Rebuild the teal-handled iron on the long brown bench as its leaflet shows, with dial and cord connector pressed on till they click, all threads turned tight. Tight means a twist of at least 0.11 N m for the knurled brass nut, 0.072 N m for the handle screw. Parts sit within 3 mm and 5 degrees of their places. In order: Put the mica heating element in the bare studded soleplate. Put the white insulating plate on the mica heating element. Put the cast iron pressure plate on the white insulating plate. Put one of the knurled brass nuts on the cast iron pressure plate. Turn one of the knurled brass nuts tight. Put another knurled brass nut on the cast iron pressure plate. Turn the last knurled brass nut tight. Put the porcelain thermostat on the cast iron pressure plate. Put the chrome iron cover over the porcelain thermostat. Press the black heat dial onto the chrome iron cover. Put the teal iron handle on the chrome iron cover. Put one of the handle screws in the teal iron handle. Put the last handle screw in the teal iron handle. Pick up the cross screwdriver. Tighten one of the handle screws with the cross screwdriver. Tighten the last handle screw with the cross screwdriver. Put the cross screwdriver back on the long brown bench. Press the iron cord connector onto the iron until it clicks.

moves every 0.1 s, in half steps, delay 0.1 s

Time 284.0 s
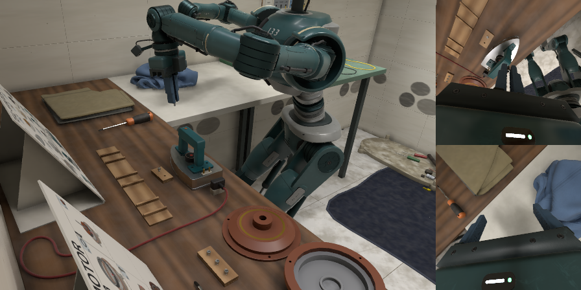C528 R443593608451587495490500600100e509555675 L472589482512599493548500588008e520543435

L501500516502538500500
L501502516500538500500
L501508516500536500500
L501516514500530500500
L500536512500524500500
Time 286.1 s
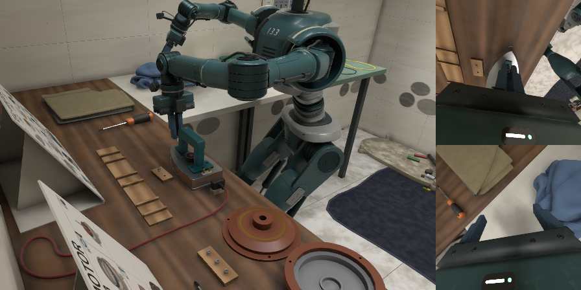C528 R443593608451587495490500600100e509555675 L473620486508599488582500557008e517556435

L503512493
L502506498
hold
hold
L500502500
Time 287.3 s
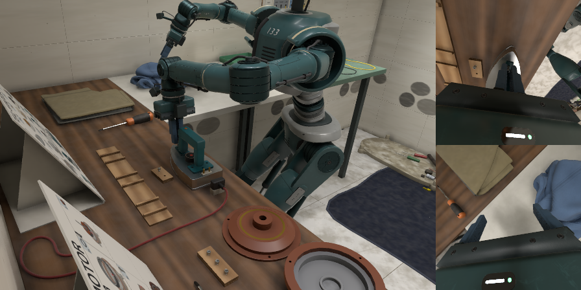C528 R443593608451587495490500600100e509555675 L474623485508599489582500557008e518557435

L502508500
L500510500
L500512500
L500512500
L500510500
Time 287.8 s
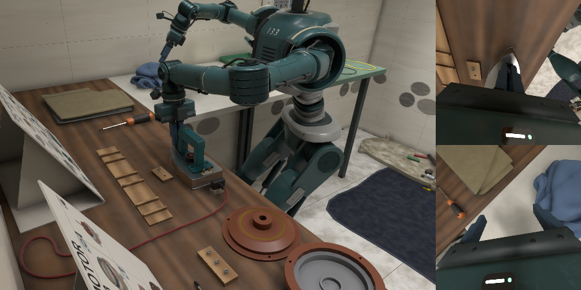C528 R443593608451587495490500600100e509555675 L474625485508599488582500557008e518558435

L500510500
L500500500
hold
hold
hold
hold
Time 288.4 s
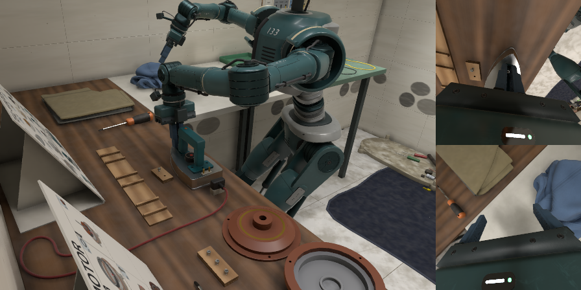C528 R443593608451587495490500600100e509555675 L474626485508599488582500557008e518559435

hold
L500500500500500500509
hold
hold
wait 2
L498492502
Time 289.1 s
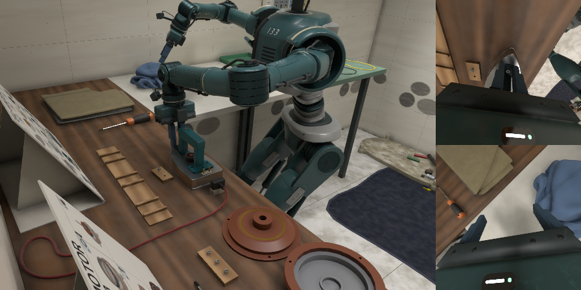C528 R443593608451587495490500600100e509555675 L474626485508599488582500557017e518559435

L497484505
L493470507
L490454512500498500533
L488440511500492500500
L485432507500484500500
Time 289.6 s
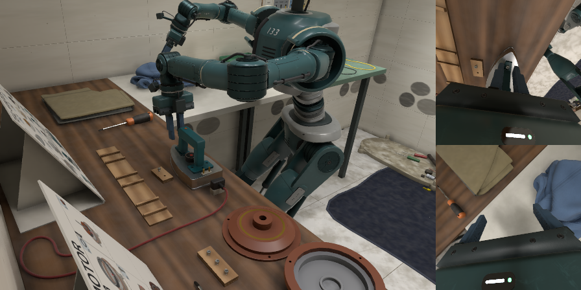C528 R443593608451587495490500600100e509555675 L472618487508599489581500558024e517556436

L487428496500478500500
L489428484500470500500
L491432477500466500500
L491440473500464500500
L490452471500462500500
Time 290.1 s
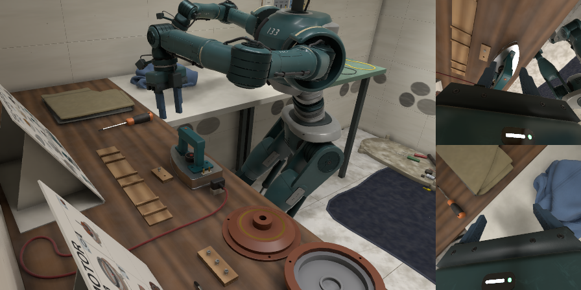C528 R443593608451587495490500600100e509555675 L469599483511599491564500577050e517549436

L492466471500462500500
L493480473500462500500
L490492471500462500500e511490494
L490500471500462500500
L491504473500462500500
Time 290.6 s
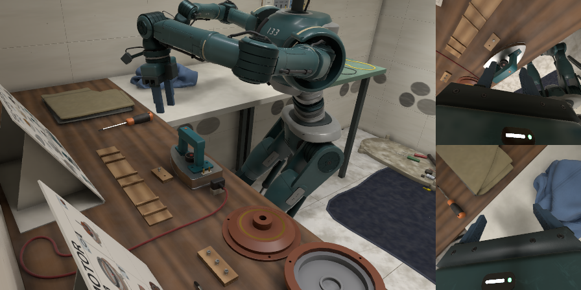C528 R443593608451587495490500600100e509555675 L467593476513599496532500595050e520545435

L491516473500464500500
L490532471500464500500
L490554471498462500500
L491574473498462500500
L491588473500464502500
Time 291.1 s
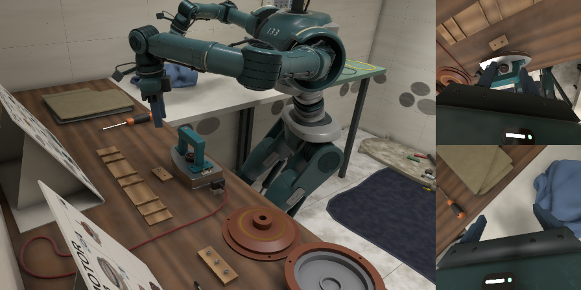C528 R443593608451587495490500600100e509555675 L464601468514599500497500600050e522548432

L491594473500466502500
L492584479500472500500
L493568483500478500500
L496546489498486500500
L498524492498494502500
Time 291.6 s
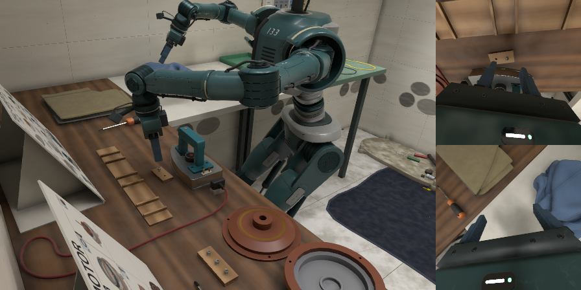C528 R443593608451587495490500600100e509555675 L462622463514599504472500596050e523558431

L500510498500498502500
hold
hold
L498504500500500500470
L500512500
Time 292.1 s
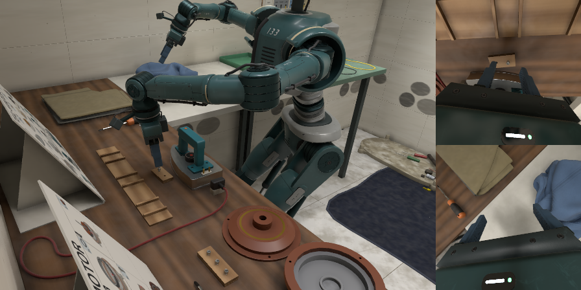C528 R443593608451587495490500600100e509555675 L462625462513599504469500595049e523559431

L500522500
L500526498500502500500
L500528498
L500524498
L500516500
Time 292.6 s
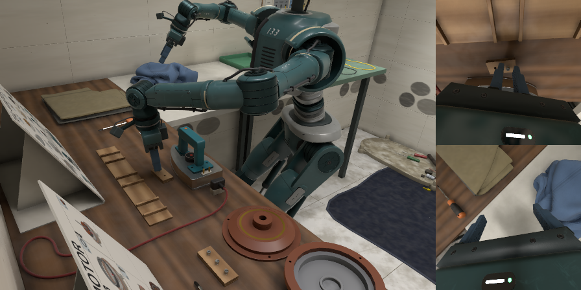C528 R443593608451587495490500600100e509555675 L461631462513599504470500595020e522562431

L500510502
L500506500
hold
L500500500
L500500500500500498487
hold
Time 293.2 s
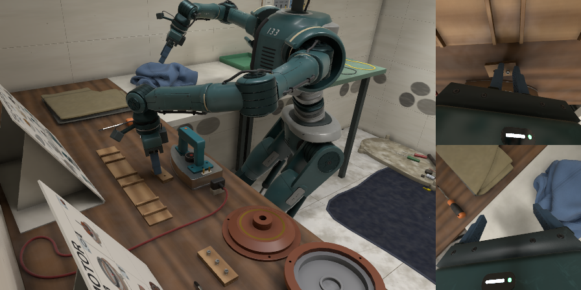C528 R443593608451587495490500600100e509555675 L461633462513599504470500595020e522563431

L500500500500500500500
hold
L500500500500500500497
hold
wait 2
L500500500500500500506
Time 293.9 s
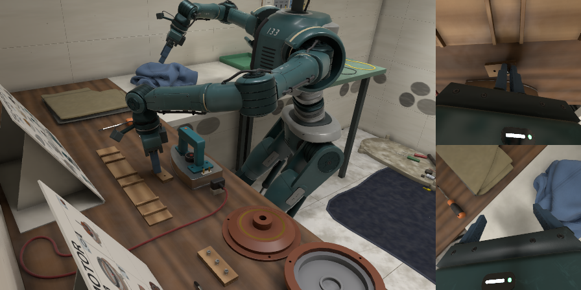C528 R443593608451587495490500600100e509555675 L461633462514599504470500595008e522563431

hold
hold
hold
L502500502
L504500501
L504500501
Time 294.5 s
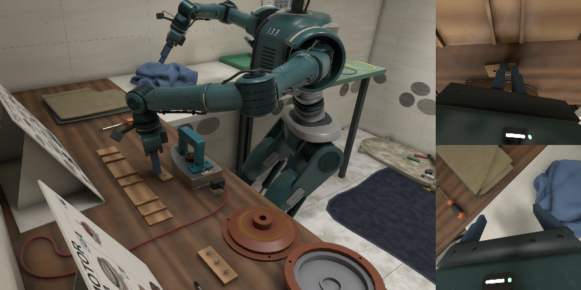C528 R443593608451587495490500600100e509555675 L462634462514599504470500595014e522563431

hold
hold
L500500500500500500493
hold
hold
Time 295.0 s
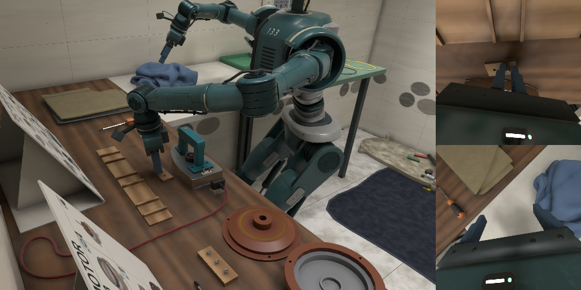C528 R443593608451587495490500600100e509555675 L462634462514599504470500595014e522563431

L500500500500500500497
hold
L500500500500500500497
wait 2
L500496500
L500490500
L500486500e504486497
L500486500
